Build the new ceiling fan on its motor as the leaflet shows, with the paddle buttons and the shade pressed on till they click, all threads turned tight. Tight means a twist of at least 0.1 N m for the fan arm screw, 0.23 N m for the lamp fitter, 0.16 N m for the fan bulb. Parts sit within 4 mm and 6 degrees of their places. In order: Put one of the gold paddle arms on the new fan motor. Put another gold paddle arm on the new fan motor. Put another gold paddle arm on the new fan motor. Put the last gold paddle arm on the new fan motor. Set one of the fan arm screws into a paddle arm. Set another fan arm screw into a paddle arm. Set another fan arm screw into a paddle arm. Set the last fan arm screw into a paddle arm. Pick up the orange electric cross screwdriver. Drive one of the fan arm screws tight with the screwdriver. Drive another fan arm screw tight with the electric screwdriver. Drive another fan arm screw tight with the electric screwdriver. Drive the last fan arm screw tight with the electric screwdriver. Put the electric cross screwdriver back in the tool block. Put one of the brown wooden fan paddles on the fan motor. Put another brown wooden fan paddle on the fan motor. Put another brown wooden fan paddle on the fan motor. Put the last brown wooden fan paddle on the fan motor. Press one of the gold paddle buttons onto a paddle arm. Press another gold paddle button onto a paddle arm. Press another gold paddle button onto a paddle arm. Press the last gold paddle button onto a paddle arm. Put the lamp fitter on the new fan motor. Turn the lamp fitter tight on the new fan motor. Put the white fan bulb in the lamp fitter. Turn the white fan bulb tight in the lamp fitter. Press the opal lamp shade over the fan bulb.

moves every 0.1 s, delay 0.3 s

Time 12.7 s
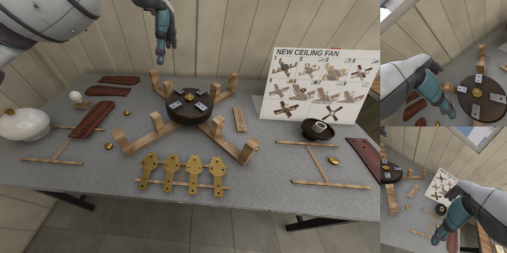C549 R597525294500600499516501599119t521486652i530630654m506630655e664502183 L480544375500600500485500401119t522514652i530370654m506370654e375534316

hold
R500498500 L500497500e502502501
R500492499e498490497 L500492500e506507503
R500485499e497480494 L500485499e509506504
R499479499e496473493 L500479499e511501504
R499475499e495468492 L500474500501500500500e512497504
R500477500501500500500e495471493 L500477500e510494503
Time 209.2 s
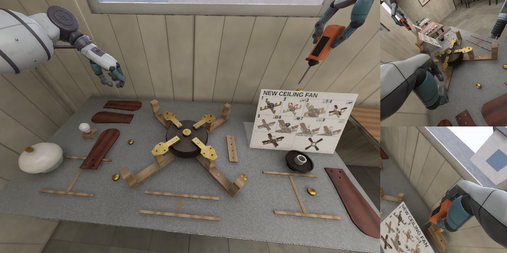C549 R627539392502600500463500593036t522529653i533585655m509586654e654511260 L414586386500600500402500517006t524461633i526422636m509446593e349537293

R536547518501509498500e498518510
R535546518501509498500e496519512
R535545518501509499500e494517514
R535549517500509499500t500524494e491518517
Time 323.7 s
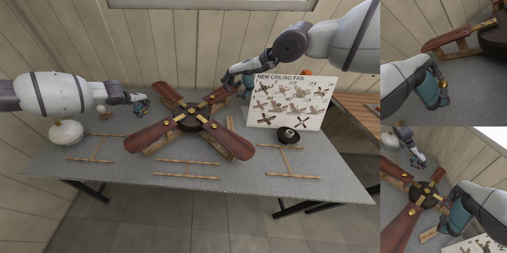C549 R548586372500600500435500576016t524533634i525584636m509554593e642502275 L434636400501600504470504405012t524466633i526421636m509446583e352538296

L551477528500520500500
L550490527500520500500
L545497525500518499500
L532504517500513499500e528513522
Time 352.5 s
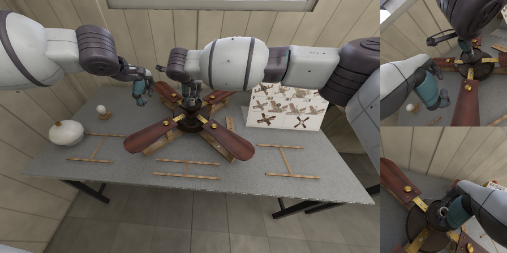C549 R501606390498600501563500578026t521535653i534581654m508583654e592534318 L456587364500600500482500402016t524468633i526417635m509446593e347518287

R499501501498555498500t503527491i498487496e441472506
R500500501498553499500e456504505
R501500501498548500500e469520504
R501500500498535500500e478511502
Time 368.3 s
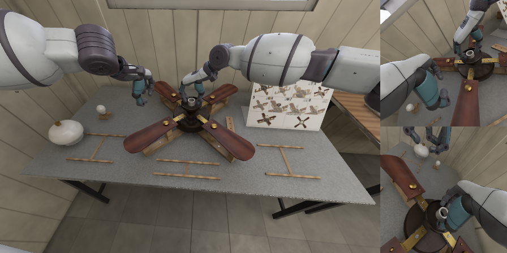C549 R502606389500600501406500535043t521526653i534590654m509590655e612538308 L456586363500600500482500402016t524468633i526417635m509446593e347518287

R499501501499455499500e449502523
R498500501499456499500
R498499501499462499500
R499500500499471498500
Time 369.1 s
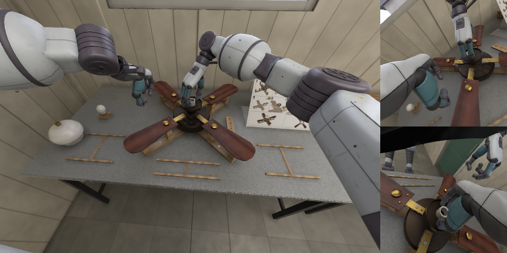C549 R503606390498600500429499430043t521526653i534590654m509590655e581550321 L456586363500600500482500402016t524468633i526417635m509446593e347518287

hold
Rt500502501i500497501m500496500
Rt500506501i500494501m500493500
Rt500509500i500491500m500490500
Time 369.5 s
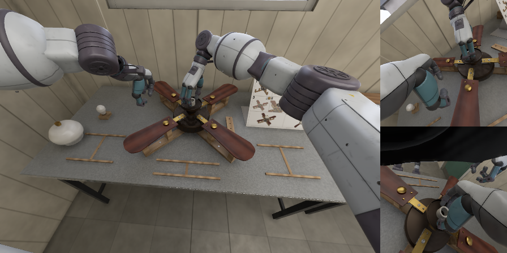C549 R503605390499600501434500425043t521526653i534590654m509590655e577550322 L456586363500600500482500402016t524468633i526417635m509446593e347518287

R500500500t500505500m500500499
Rt500505500i500497499m500501499
Rt500504499i499496499m500495498
Rt501515496i498490498m500488497
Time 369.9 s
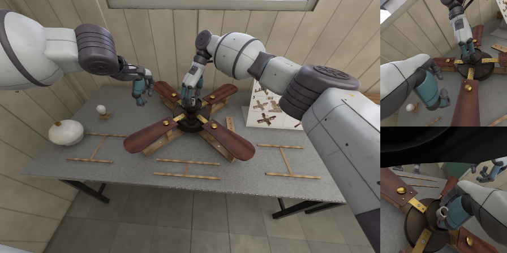C549 R503605390500600500434500425033t521532653i534584655m509585655e577549322 L456586363500600500482500402016t524468633i526417635m509446593e347518287

Rt502521493i498486496m499485495
R501500500500505500500t502523493i498486496m499485495
R501500500500514500500t503524492i498486496m499485495e518498496
R501500500500524500500t503527491i498485496m500485495
R501500500500533500500t503526492
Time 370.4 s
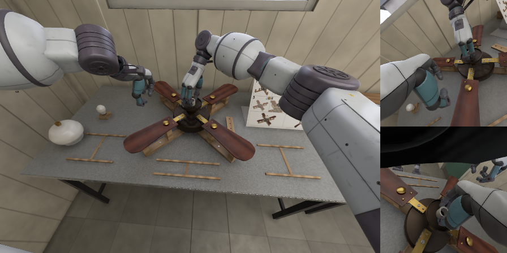C549 R503605390500600500434500425027t521535653i534582655m509584654e577550322 L456586363500600500482500402016t524468633i526417635m509446593e347518287

R501500500500539500500t502525492i498486496e547502483
R501500500500544501500t502524492m499486495
R501500500500546501500t502522493i498488496m499487496e549486479
R500500499501542502500t502521493m499488496e540476482
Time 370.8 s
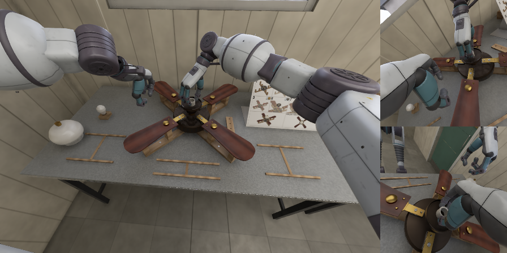C549 R502606390501600500414501449026t522535653i534581655m509583654e588550318 L456587364500600500482500402016t524468633i526417635m509446593e347518287

R500500499501538501500
R500500499501535501500
R499500500501532502500t502523493m500488496e515473492
R499499499501529502500
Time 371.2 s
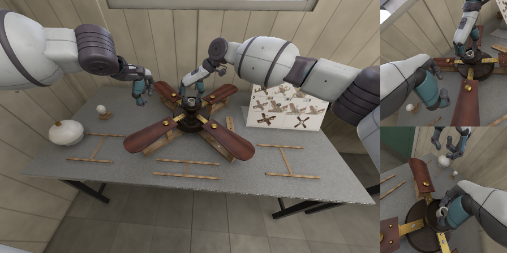C549 R502606389501600500401501510027t522535653i534581655m509583654e607544311 L456586364500600500482500402016t524468633i526417635m509446593e347518287

R498499499500528501500t502525492i498488496m500488496e502466497
R498499499500528500500e495465500
R497500499500528500500
R497500499500528500500e493484502
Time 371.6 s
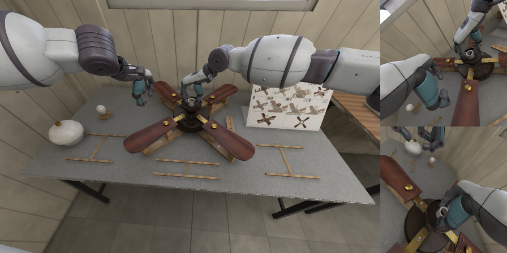C549 R502606389500600500417500555027t522535653i534581654m509583654e613533308 L456586363500600500482500402016t524468633i526417635m509446593e347518287

R498500499500529500500
R497500499500533500500e485495508
R497500499500537500500
R496500499500542499500e470497515
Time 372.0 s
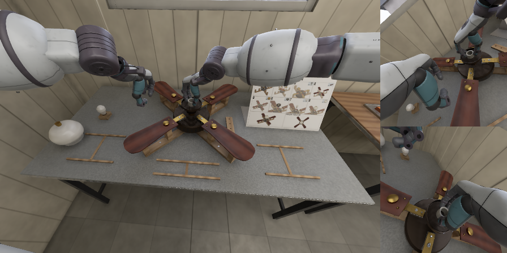C549 R502607389500600500446500584027t520534653i534580654m509583654e611523308 L456587364500600500482500402016t524468633i526417635m509446593e347518287

R496500499499547499500e461496518
R496500500499551499500t505525492m499486495e453498520
R496500500499553499500e449504520
R497500500499551499500e449507518
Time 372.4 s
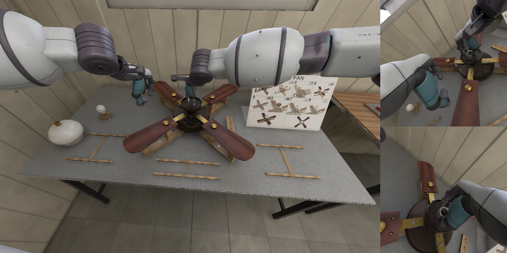C549 R502606389499600500498500600027t520535653i534580654m509583654e603521312 L456586363500600500482500402016t524468633i526417635m509446593e347518287

R497500500499545499500
R497500500499538499500t504526492i498487497
R498500499498529499500e470509508
R498500499498520499500t507526492
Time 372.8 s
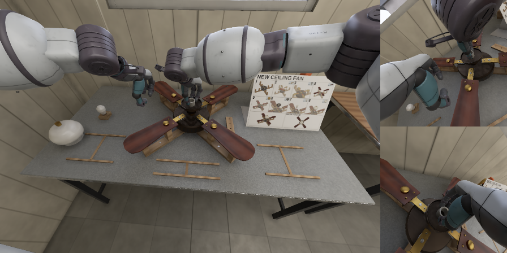C549 R502607390499600501567500574026t521535653i534580654m508583654e584523319 L456587364500600500482500402016t524468633i526417635m509446593e347518287

R498500498499510499500t508525492i497489496
Rt509524493m499486495
Rt510523494i498490497
Ri498490497
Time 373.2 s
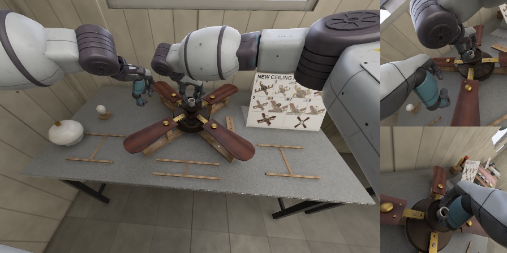C549 R502606390500600501592500539026t517535652i535579654m509584655e572526322 L456587363500600500482500402016t524468633i526417635m509446593e347518287

R499500498499504500500
R500500500499513500500
R500501501499516500500t511522494m499486496
R500501500499511500500
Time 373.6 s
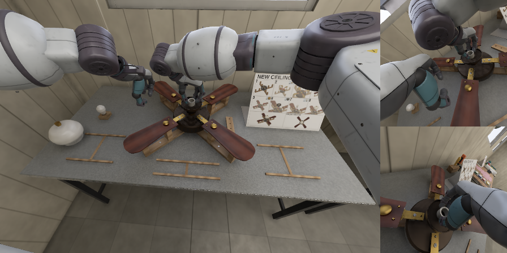C549 R502606390500600501593499537027t517535653i534579654m509584655e571527323 L456587363500600500482500402016t524468633i526417635m509446593e347518287

hold
Ri498493498
hold
R500500498499506501500t508521494i498494498m499487496e495499501
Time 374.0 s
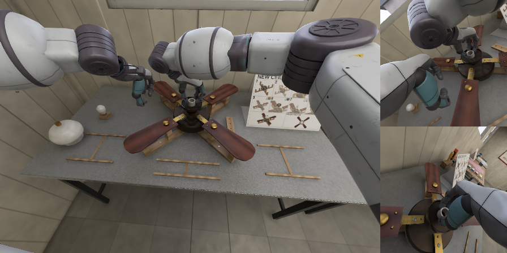C549 R502606391501600501598499522026t520535653i534578654m509584655e568529324 L456587363500600500482500402016t524468633i526417635m509446593e347518287

R500501499499519501500e483495502
R500501499499526500500e477490501
R500500498499517500500
R500500497499507500500
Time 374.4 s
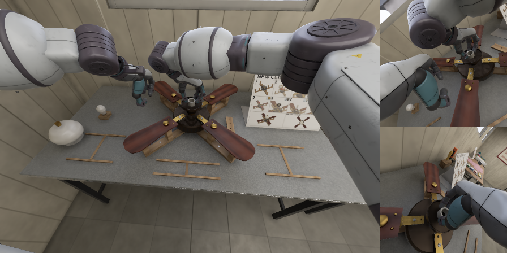C549 R502606391500600500598500519026t520535653i534578654m509584655e567529324 L456587364500600500482500402016t524468633i526417635m509446593e347518287

hold
Rt510521494m500485495
R500500497500507500500e495498500
R500500497499520500500
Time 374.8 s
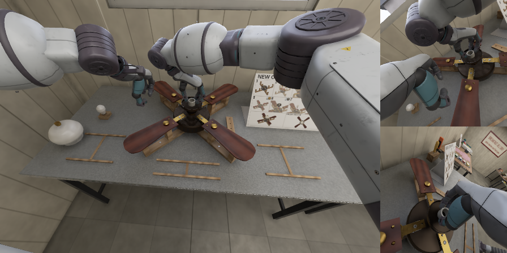C549 R502606391500600500600500496026t519535653i534577654m509585655e561526324 L456587363500600500482500402016t524468633i526417635m509446593e347518286

R500500497499525500500t502520494e488520502
R500500497499517500500
hold
hold
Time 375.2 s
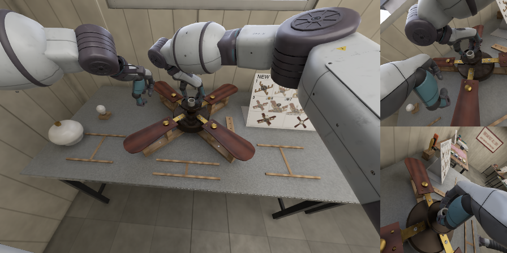C549 R502606392500600501599500483024t526536653i533576653m510584655e558527324 L456587364500600500482500402016t524468633i526417635m509446593e347518287

R500500497499515500500e492504500
R500500497499527500500e485502500
R500500497499522500500i499497500
hold
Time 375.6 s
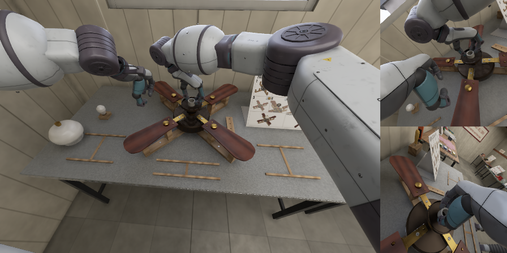C549 R503606392501600501595500470024t523536653i533576653m510584655e557531325 L456587363500600500482500402016t524468633i526417635m509446593e347518287

Rt501519494i500498500m498483494
hold
Rt500517495i501500500m498484495 Li499499501
Ri500501500m498486495 Lt500503505i499495507m499500505
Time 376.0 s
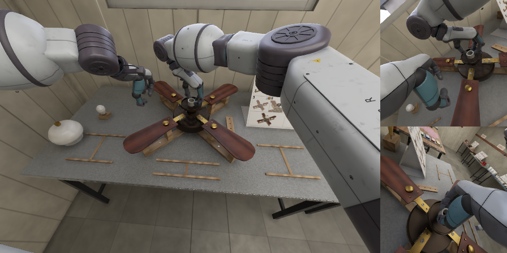C549 R503606392501600501584500446021t525538652i532573653m510584655e552531325 L456587363500600500482500402016t524468633i526417635m509446593e347518286

Rt499518495 Lt500515515i500481517m498498524
Rm498485495 Lt501532519i503466518m498473550
Lt500535513i505464509m501433552
Lt498529503i506480502m502437532
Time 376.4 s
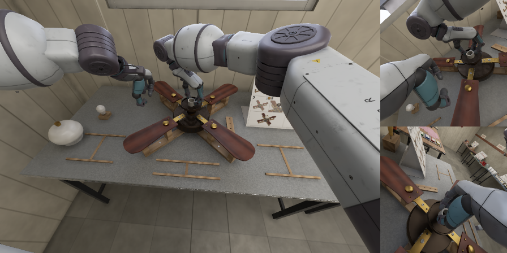C549 R503606392501600501584499446021t525537653i533573653m510584655e552532325 L456587363500600500482500402018t524468635i525415638m509446594e347518286

Lt497515498i506493499m502463508
Rt498518494 Lt497507498i504497499m501481500
hold
hold
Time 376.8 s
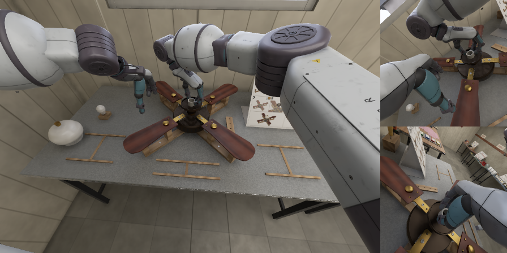C549 R503606392501600501584499446021t525537653i533574653m509584655e552532325 L456587363500600500482500402106t524507653i530373655m508389654e347518286

Rt497516495i500501500m499487495
Rt497515496m499487496
Rt497514496i501502501
Rt496514496m499486495
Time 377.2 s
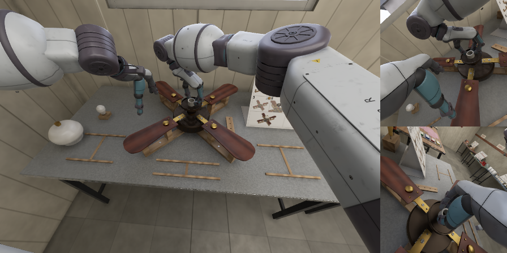C549 R503606392501600501584499446022t524537653i533574653m509584655e552532325 L456587363500600500482500402119t521514651i533375655m509370654e347518286

Ri499496499m499487496
Rt498508498i499497499m499492498 L496501501500499500500t500491502i500500499m500503500
Rt500502500i500500499m500499500 L487504505500497500500t500488502i500503500m500506500
Rt500500499i501502500m500501500 L475509511500494500500t500486501i500506499m500509500
Rt499500500i500503501 L462514517500491500500t500488500i501504498m500510500e490509486
Rt498500500m500501500 L454518521500489500500t500489500i501503498m500511500e488509483
Rt498500500i500502500 L451519523500487500500t500490500i500504499m500511500
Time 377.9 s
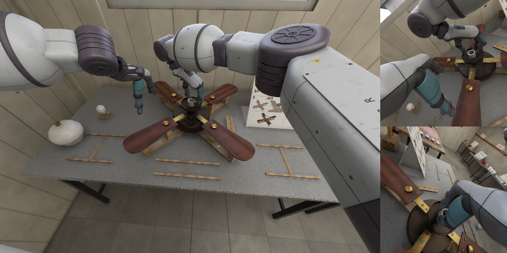C549 R503606392501600501584500446023t525536653i533574653m510584656e552532325 L454587365500600500484500401110t521506653i533379656m509373654e346519286

Rt498497499i500504499m500504499 L450520524500487500500t500489500i500507500m500511500
Rt497492500i500512500m499507499 L449520524500487500500t500490500i500510500m500510500
Rt496491500i500514501m499505499 L449520524501487500500t500497500i500511500m500510500e494507489
Rt497494501i500508501m500501500 L450520524501487500500t500498500i500511500m500505500
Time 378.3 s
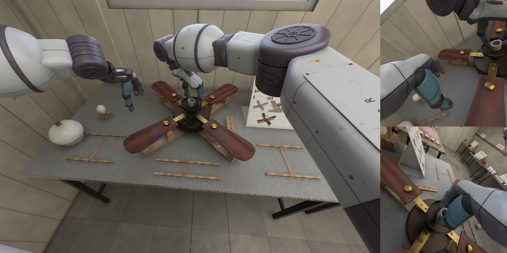C549 R503606391501600501584500445028t526534653i534578654m510586656e553532325 L436594373500600500499500400085t521492653i534385655m509387654e342523280

R500496500t498499500i500501500e500495499 L450519524501487501500t500498500i500504500m500505500
R501487500m500498500e500487499 L450519524501487501500i500504500m500504500
R504479497500496500500i500499500e507478498 L450520524501487501500t500498500m500502500
R514475491500487500500e524466495 L449520524500487501500t500501500i500501500
